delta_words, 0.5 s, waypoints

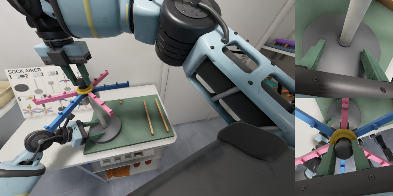R -230 191 291, 0 100 0, 100 0 9, 30. L -255 464 269, 61 57 55, 67 0 -74, 70. Base. Head -26 43. Camera 524, 0 68 73, 100 0 0

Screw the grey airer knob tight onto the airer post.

R up 1 cw 62 close 10 L down 4 tipaway 0 close 1 B500500500
